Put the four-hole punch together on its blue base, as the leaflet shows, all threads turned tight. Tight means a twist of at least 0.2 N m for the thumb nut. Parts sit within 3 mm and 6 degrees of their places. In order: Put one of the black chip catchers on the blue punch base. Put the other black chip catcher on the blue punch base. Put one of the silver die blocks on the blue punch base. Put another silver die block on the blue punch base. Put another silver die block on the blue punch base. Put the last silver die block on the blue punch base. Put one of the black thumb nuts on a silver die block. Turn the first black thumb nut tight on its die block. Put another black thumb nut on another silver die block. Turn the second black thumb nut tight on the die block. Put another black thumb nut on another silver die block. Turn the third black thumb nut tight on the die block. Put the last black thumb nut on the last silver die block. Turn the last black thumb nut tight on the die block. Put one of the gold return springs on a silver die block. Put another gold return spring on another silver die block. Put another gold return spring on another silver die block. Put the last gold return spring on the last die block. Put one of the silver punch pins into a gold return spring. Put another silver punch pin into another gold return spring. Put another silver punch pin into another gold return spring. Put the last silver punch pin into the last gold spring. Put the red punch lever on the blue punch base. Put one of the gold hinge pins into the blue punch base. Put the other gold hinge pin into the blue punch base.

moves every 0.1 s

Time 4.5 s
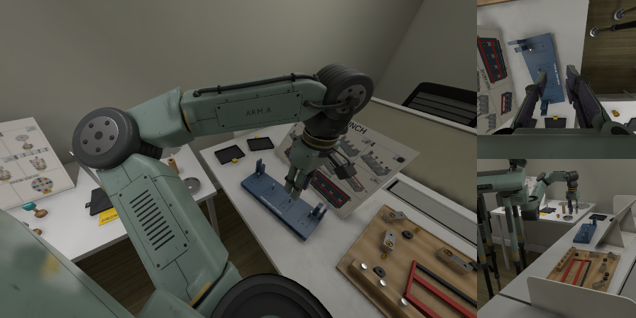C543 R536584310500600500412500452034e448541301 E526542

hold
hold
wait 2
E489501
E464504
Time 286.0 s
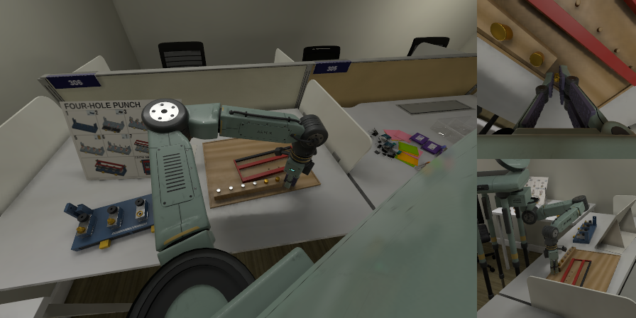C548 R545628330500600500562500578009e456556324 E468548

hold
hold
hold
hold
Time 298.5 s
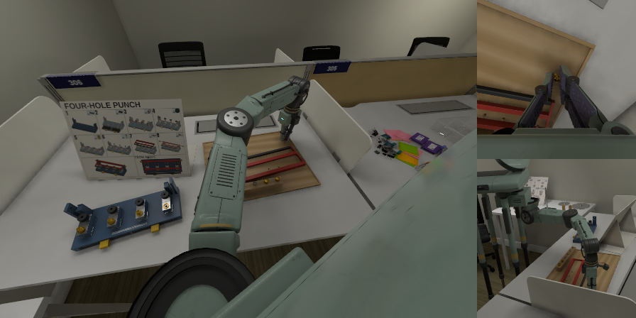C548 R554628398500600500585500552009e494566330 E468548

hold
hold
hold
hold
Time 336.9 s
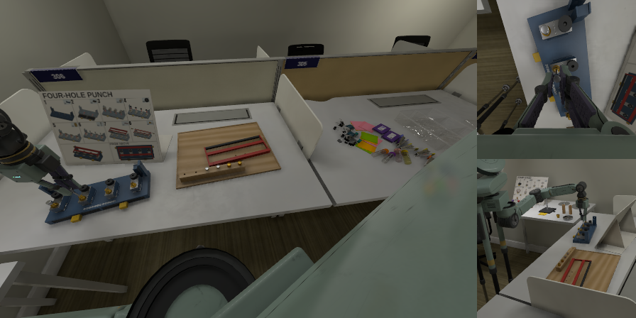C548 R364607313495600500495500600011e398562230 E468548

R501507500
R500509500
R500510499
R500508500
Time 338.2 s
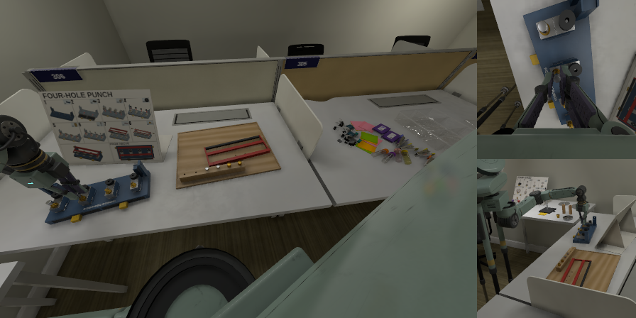C548 R364614313494600500495500600011e397566229 E468548

R500506500e500500500
R500503500e500499500
Re500500500
hold
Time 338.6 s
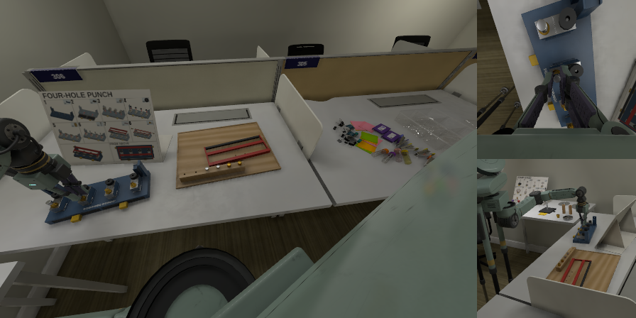C548 R364615313494600500495500600011e397566228 E468548

hold
R500501500500500500510
hold
R500501500
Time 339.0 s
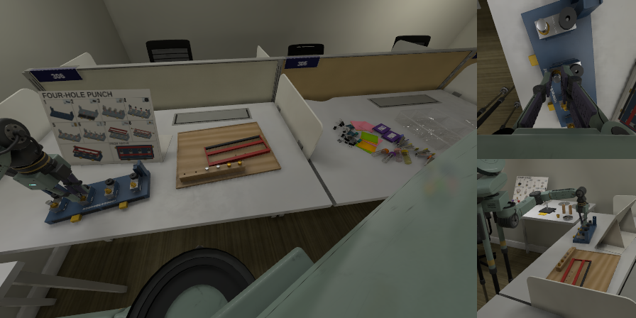C548 R364615313494600500495499600019e398566228 E468548

hold
hold
hold
R503487501
R508475503
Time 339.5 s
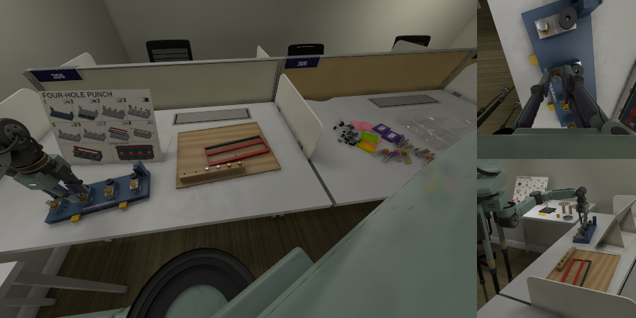C548 R365614313494600500494500600021e398566228 E468548

R525474508e502484503
R542484514500500499500e501488505
R553493518e500494507
R555499519500501498500e499498509
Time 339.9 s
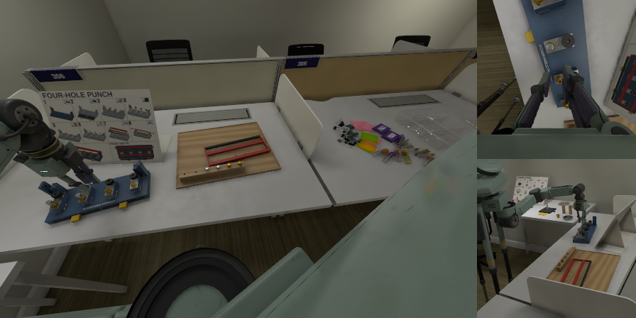C548 R379606318494600500495499600021e398561230 E468548

R555502518e499498512
R555502518500500498500e499497515
R556502518e499497519
R556502519500500498500e499497522
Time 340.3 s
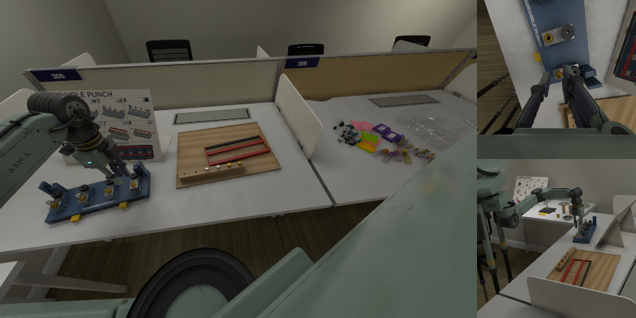C548 R402607325496600500495499600021e398560236 E468548

R555502519e500496525
R555502519e501495528
R554502518500501498500e502496530
R554502518e503497533
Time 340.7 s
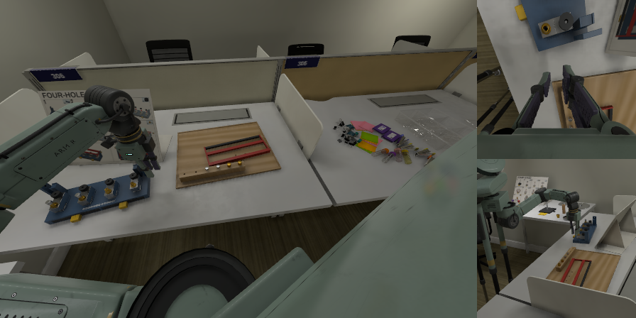C548 R424607332497600500495500600021e398558247 E468548

R556502518e505496537
R555502518500500499500e507495539
R554502518500500498500e509495539
R553502518e511496540
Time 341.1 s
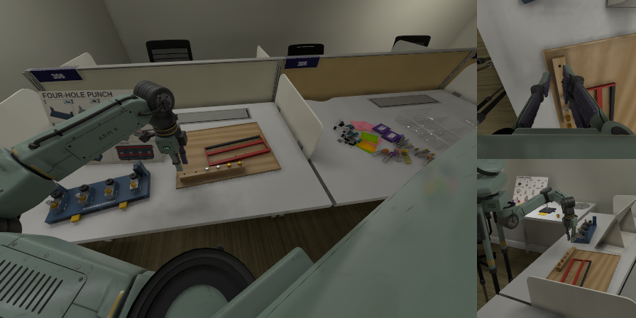C548 R447608339498600500496500600021e401556263 E468548

R549505516e512498538
R542509514e512500534
R527513510e507504521
R513514505e503506511
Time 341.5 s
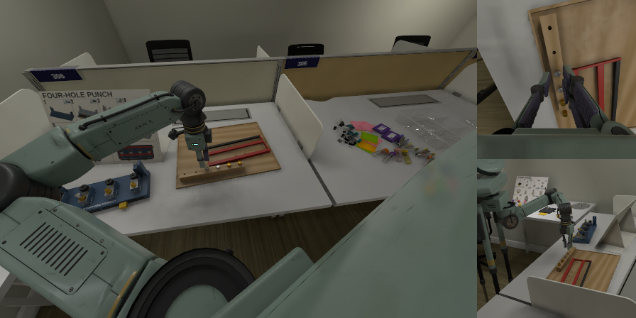C548 R464612345499600500496500600021e406555277 E468548

R504510501e499506502
R501504500e499503500
Re499502499
R500500500500500499500
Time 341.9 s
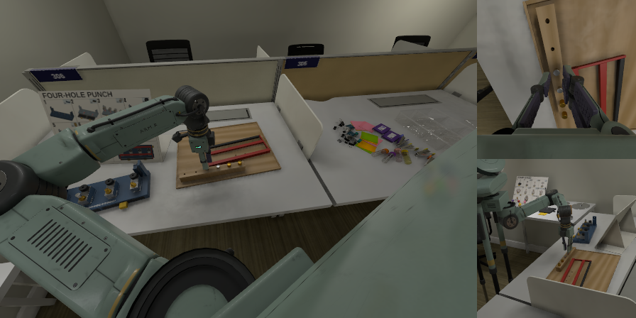C548 R465614345499600500496500600021e406557278 E468548

hold
hold
R500509500
R499518500
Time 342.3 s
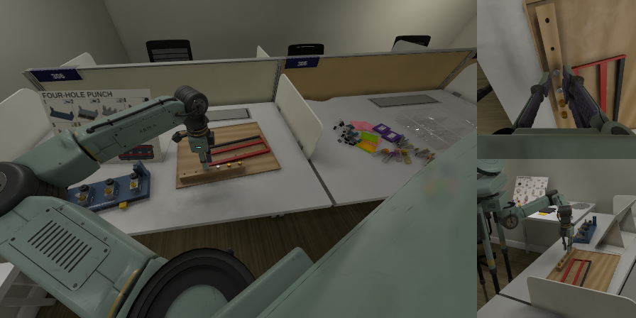C548 R465615345500600500496500600021e406558277 E468548

R500519500e498507500
R500514500e499504500
R500506500e499501499
hold
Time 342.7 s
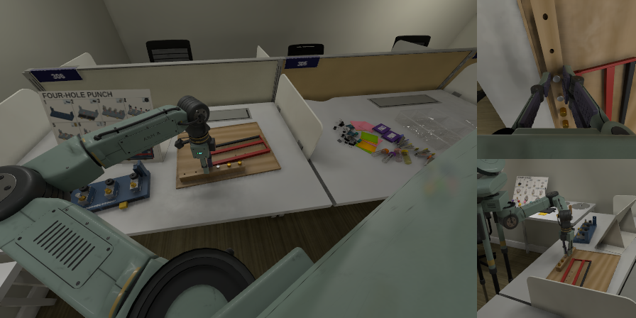C548 R465621345500600500496500600021e405560278 E468548

hold
R500500500500500500478
hold
hold
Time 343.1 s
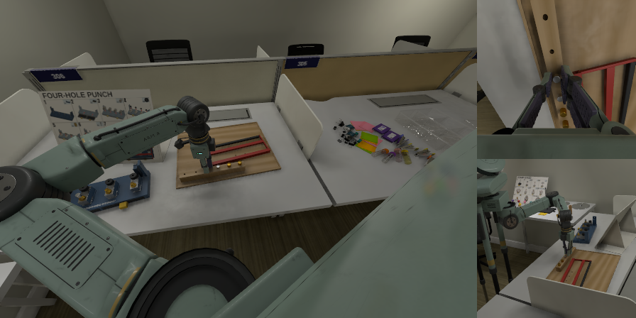C548 R465621345500600500496500600013e405560277 E468548

hold
hold
hold
hold
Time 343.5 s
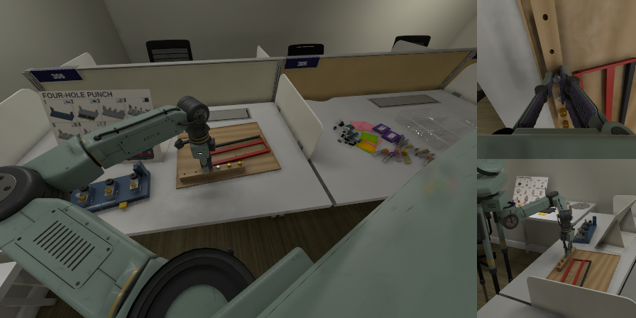C548 R465621345500600500496500600011e405560277 E468548

hold
R500487500
R498473500
R488463496e499483488
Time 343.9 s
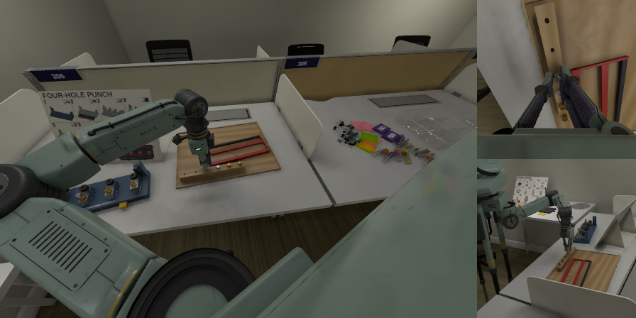C548 R465614345500600500496500600011e406558277 E468548

R475464492500500500500e495484477
R460475487e490493466
R451486484e488500461
R446493482e488505459
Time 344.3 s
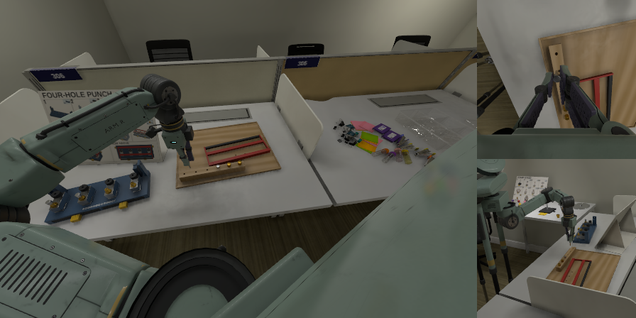C548 R448605340501600500496500600011e402555265 E468548

R446495482e490506461
R447496482e493506464
R446496482e495505466
R446496483e497503470
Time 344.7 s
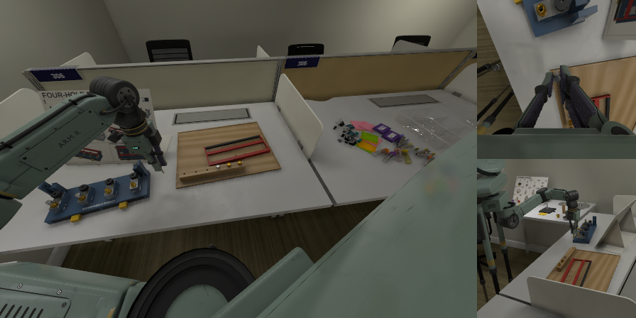C548 R426603333501600500496500600011e399557249 E468548

R446495483e498503472
R447495482500499501500e499504475
R446496482e502494475
R446495483e504487478
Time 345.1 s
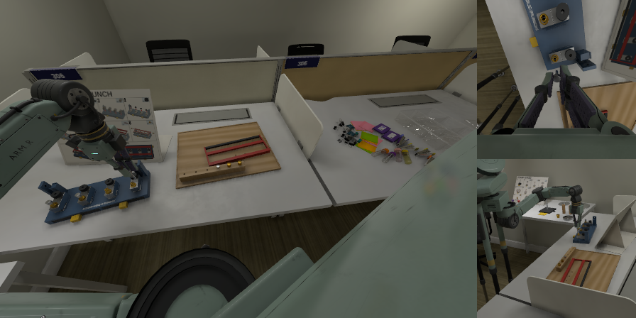C548 R403601326500600500495500600011e398558238 E468548

R447495483e503491483
R453499485e501500488
R459505486e500504491
R473510491e499506496
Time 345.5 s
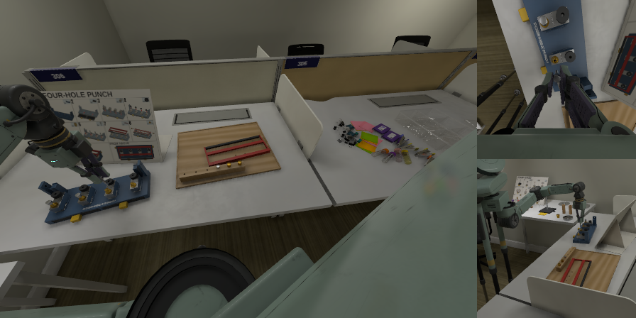C548 R385602320500600500495500600011e399557232 E468548

R486513496e499506497
R496510499
hold
hold
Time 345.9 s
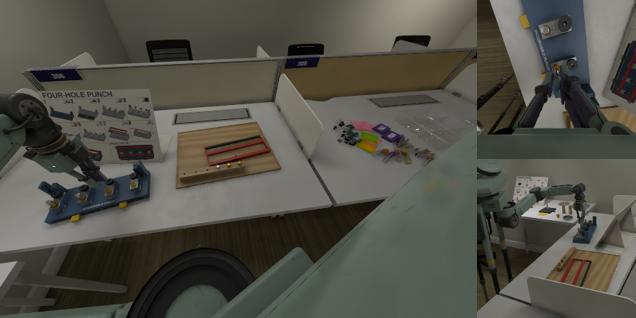C548 R383605319500600500495500600011e398558231 E468548

hold
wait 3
R501503501499499502500
R502506501499499505500
R502507501
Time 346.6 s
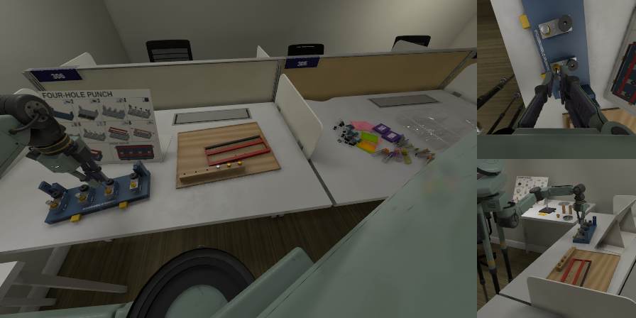C548 R383606319497600499494500600011e399558231 E468548

R500507500500500502500
R499509499
R499513499
R499516499
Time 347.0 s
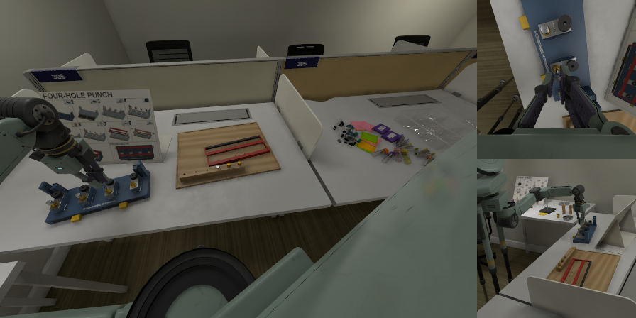C548 R383607320495600500494499600011e398559231 E468548

R499517499
R499517500
R500516500
hold
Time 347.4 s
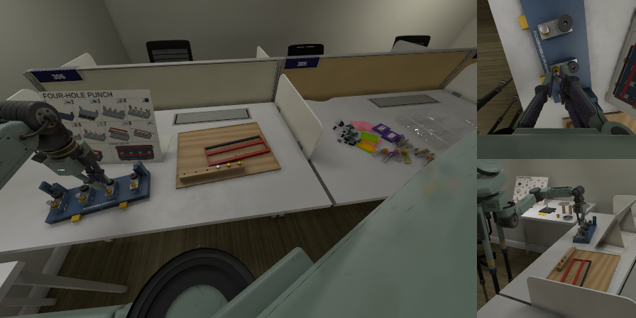C548 R383609320494600500494499600011e398560231 E468548

hold
hold
R500507500
R500502500499500500500
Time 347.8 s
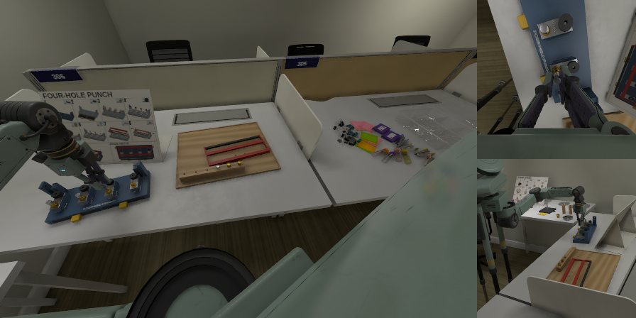C548 R383609319495600500494500600010e398560231 E468548

R500499500499500501500
R500498500499500503500e501493502
R500497500499500503500e501493502
Re501495501
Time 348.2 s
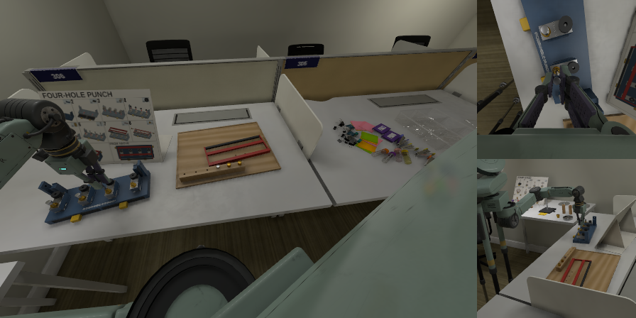C548 R383608319491600498494501600010e399558231 E468548

hold
hold
hold
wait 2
R500501500499500499500
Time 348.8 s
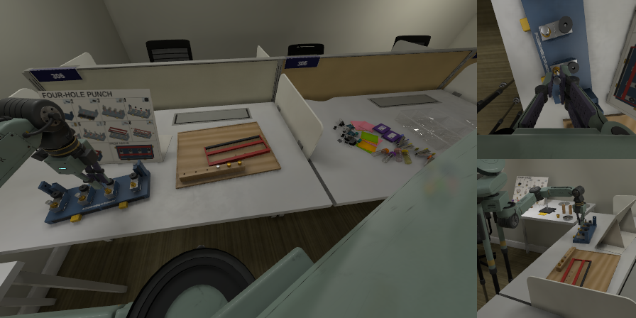C548 R383608319491600498494501600010e399557231 E468548

R499501500499500498500
R499502501499500498500
R499503500
R500504500
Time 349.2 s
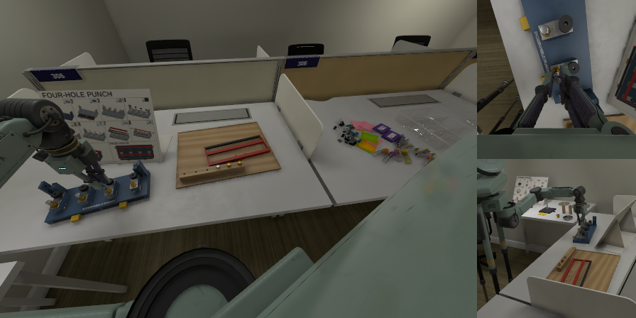C548 R383609319494600497494503600010e398558232 E468548

R500505500
R500504500
hold
hold
hold
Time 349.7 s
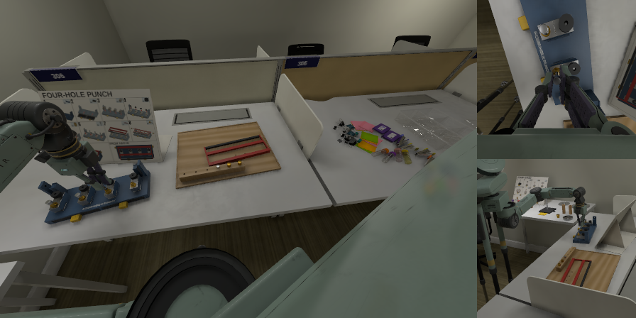C548 R383610319493600497494502600010e398559232 E468548

R500504499
R500507499
R500507499
R500505500
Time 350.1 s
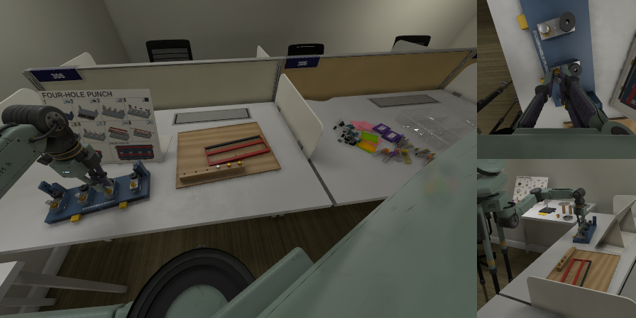C548 R383612319494600497494502600010e398560232 E468548

R500505500
R500504500
R500503500
hold
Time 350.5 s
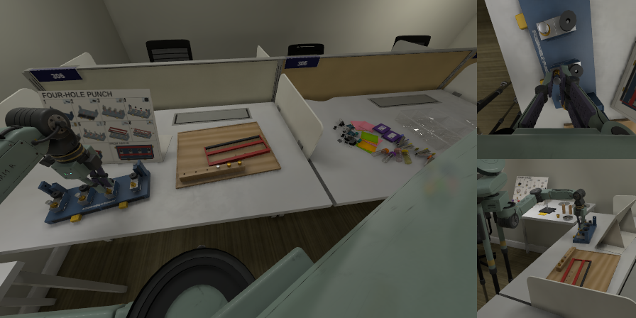C548 R383614319493600497494502600010e398561232 E468548

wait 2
R500502500
R500504500
R500504500
hold
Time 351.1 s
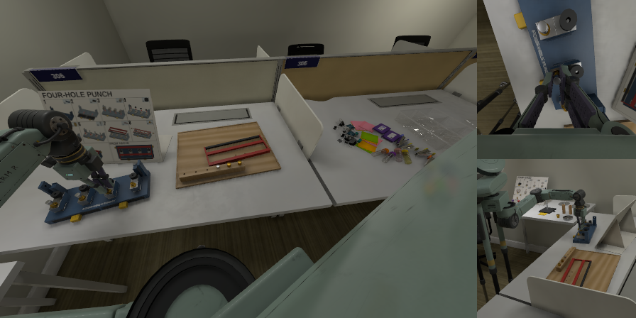C548 R383615319493600497494502600010e398562231 E468548

hold
R500500500500500500511
hold
hold
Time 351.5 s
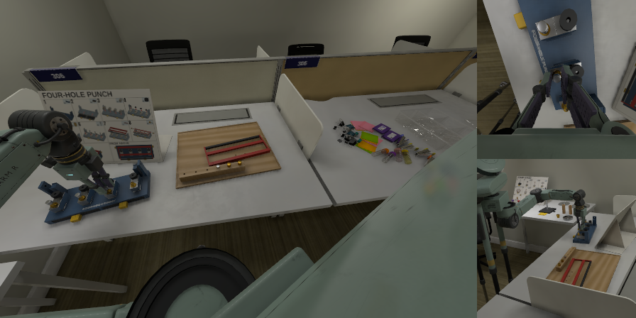C548 R383615319493600497494502600020e398562231 E468548

hold
hold
hold
R503487501e501492502
R509475503e503483502
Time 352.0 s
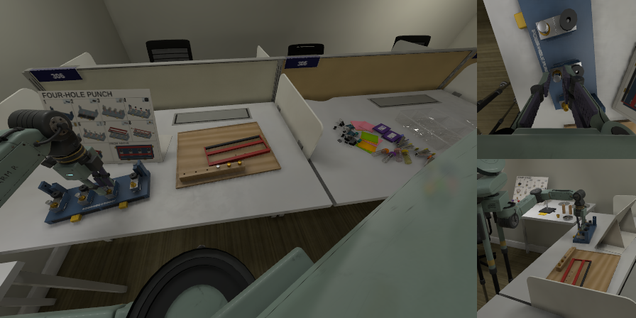C548 R383613319494600497494503600022e398561231 E468548

R526474509
R544485514500500499500
R554494518e500495515
R556500518501500498500e500495518
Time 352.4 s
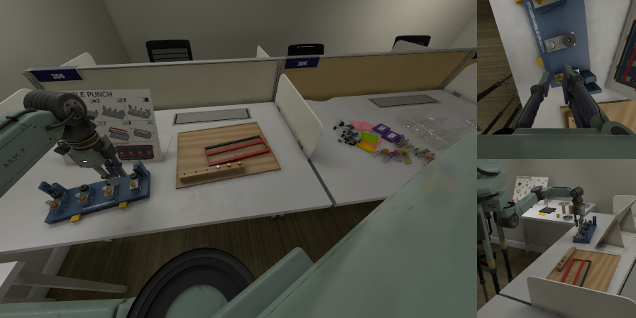C548 R399606324494600498494502600022e399556236 E468548

R556502518e500496520
R557502518500501498500e501495526
R556502518500501498500e502495529
R557502518e503495531
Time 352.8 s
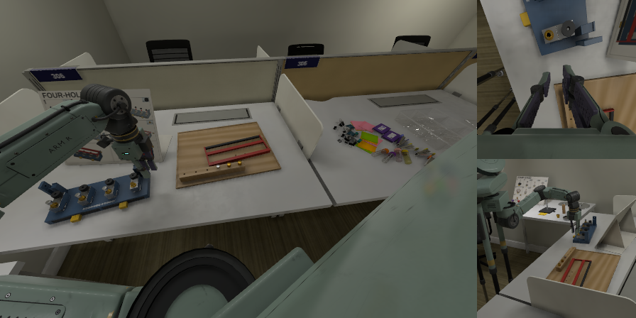C548 R422607331496600498495502600022e399553246 E468548

R556502518501500498500e504497533
R556503517e506497536
R556502518501500498500e508496538
R556502518e511495540
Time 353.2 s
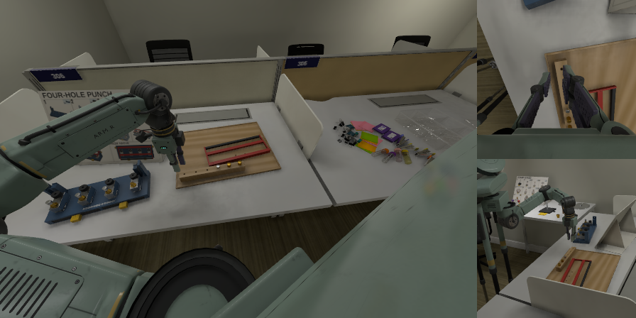C548 R446608338497600499495501600022e402552261 E468548

R555502518500501498500e513495541
R556503518501501498500e516496542
R551505516e516499539
R544509513e515502534
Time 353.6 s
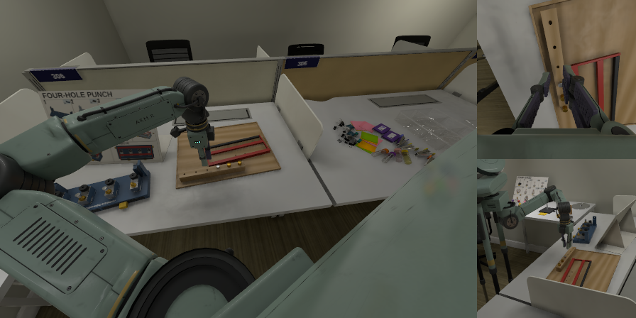C548 R468609345499600500496500600022e409550278 E468548

R528513510e510504523
R514514505500500499500e504506511
R505510501e500505503
R501504500
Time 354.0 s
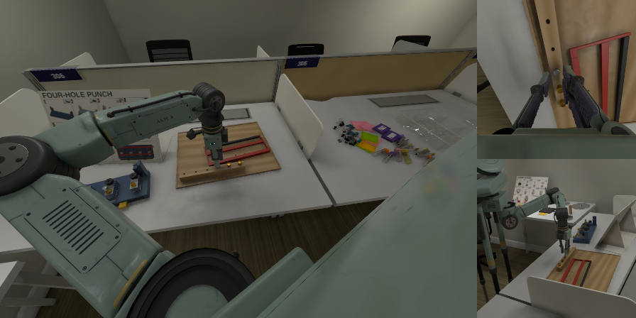C548 R476614348499600499496501600022e412551285 E468548

hold
hold
hold
R500510500
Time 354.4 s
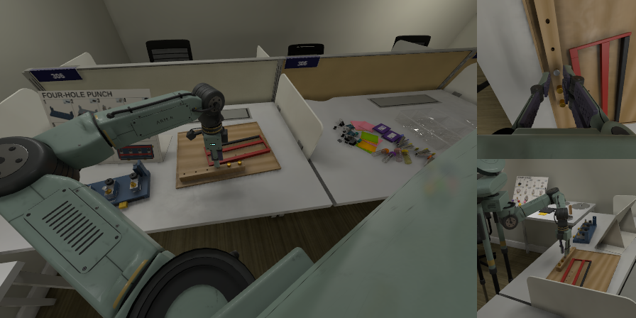C548 R476614348500600500496500600022e412551285 E468548

R499519500501500499500
R499520500
R499514500
hold
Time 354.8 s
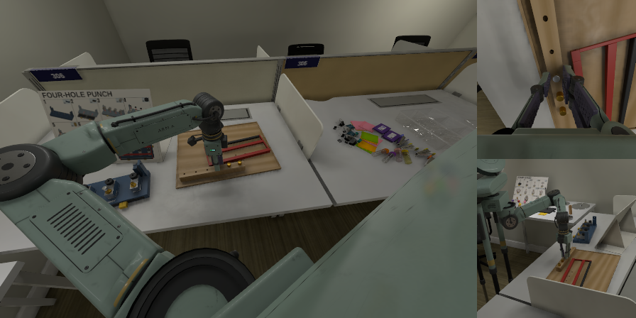C548 R476621348501600500496500600022e410556285 E468548

R500502500
R500500500
R500500500500500500478
hold
hold
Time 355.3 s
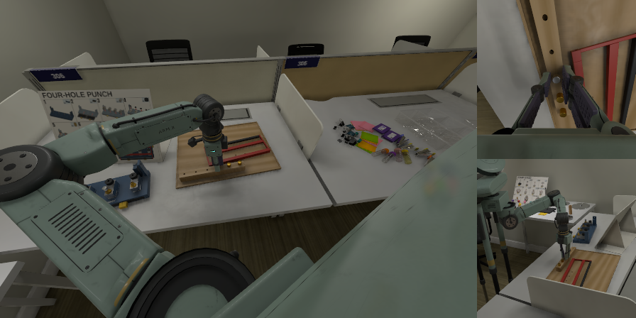C548 R476621348501600500496500600018e410556285 E468548

hold
hold
hold
hold
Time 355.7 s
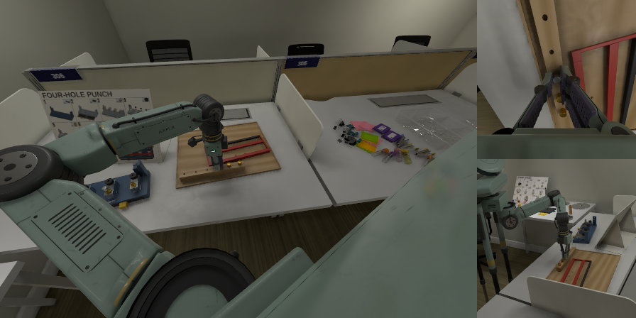C548 R476621348501600500496500600012e410556285 E468548

hold
hold
hold
R500486500e502491499
R498472499e502484495
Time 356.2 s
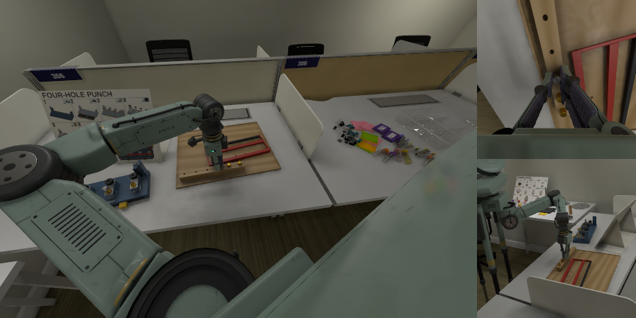C548 R476620348501600500496500600012e411555285 E468548

R487462496e498481485
R473465491
R458475487
R449486484e484501460
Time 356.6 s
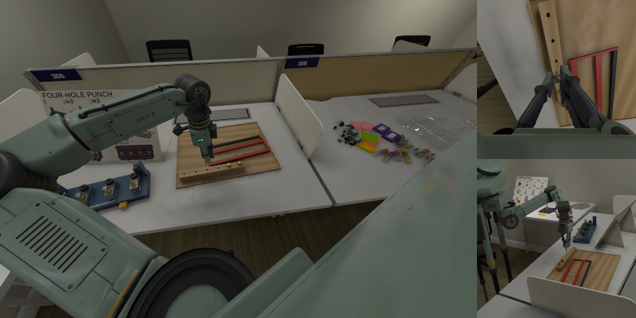C548 R466606345501600501496499600012e407550275 E468548

R446493484e485503459
R446495483e487504459
R444495483500499501500e489506460
R444495482e491507462
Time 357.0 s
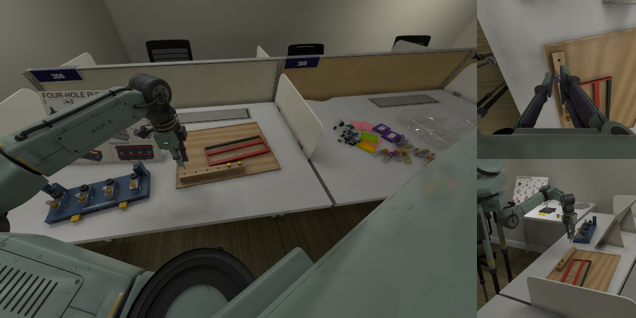C548 R443603338501600501495499600012e401552258 E468548

R445495483e494505465
R444495483e496504468
R445495483500499500500e497505470
R446495483e498506474
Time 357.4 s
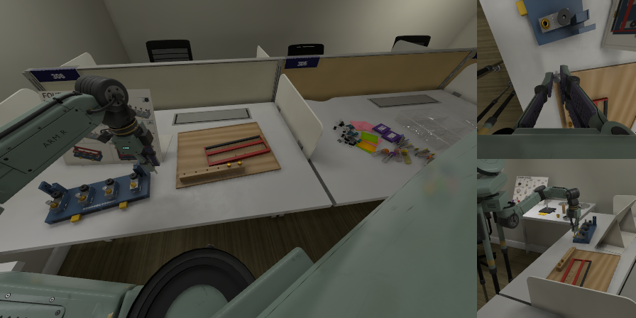C548 R421601331501600501495499600012e399555244 E468548

R450499484e499506478
R457504486e499507483
R471509491e499506490
R485512496
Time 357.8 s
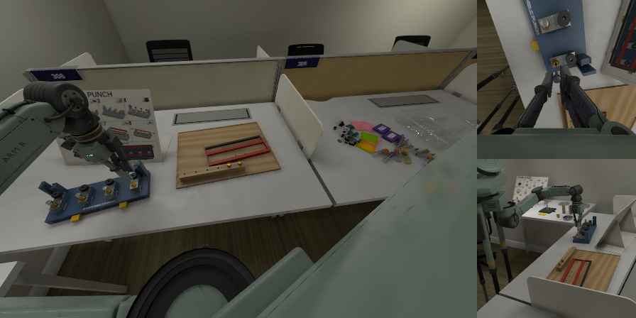C548 R403603326501600501494499600012e398558236 E468548

R496510499
R499505500
hold
hold
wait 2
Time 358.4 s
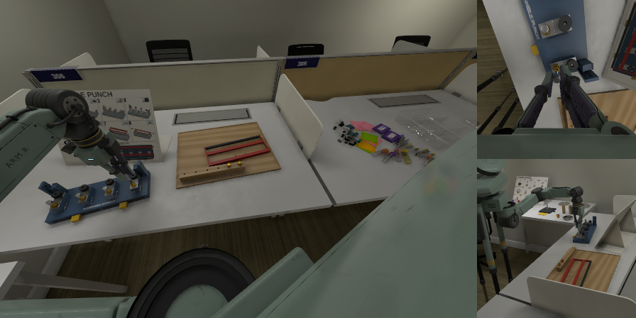C548 R402605325501600501494499600012e398559236 E468548

hold
R501502500500500503500
R501504500500500505500
R501504500500500505500
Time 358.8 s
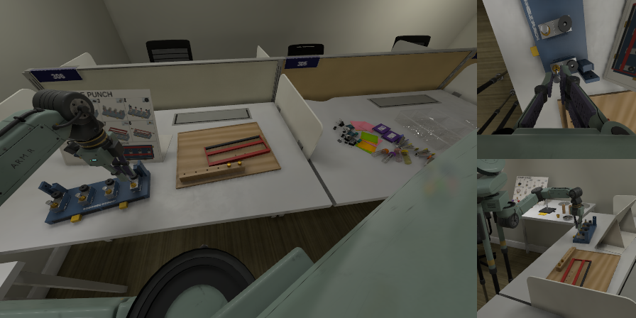C548 R402606325496600501494499600012e398558236 E468548

R500504500
R500505500
R500506500
hold
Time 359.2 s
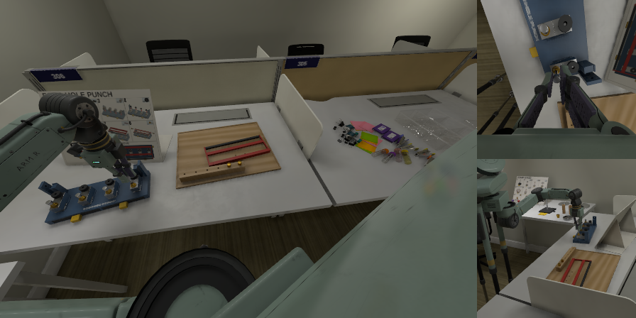C548 R402608325495600501494499600012e398559236 E468548

hold
hold
R500504500
R500507500
R500508500
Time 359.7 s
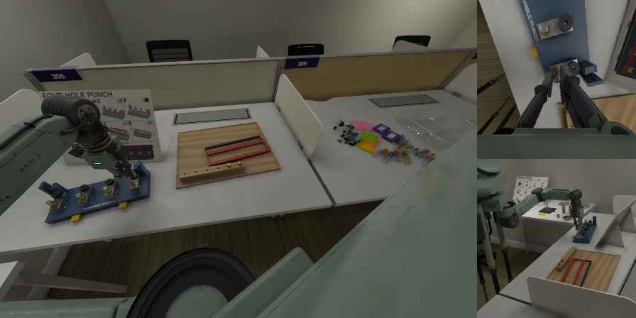C548 R402610325495600501494499600012e398560236 E468548

R500505500
R500504500
R500504500
hold
